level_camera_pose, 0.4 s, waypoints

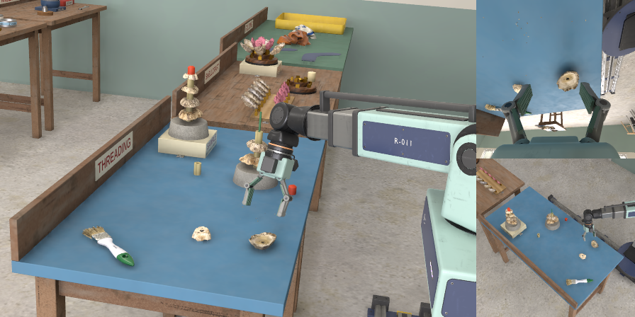R 105 658 1498, -20 94 -28, 85 3 -52, 83. Base. Camera 730, 2 33 94, 100 -7 0
R526665625480594472585503448083 B500500500

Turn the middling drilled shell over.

R527668611474589462582500443083
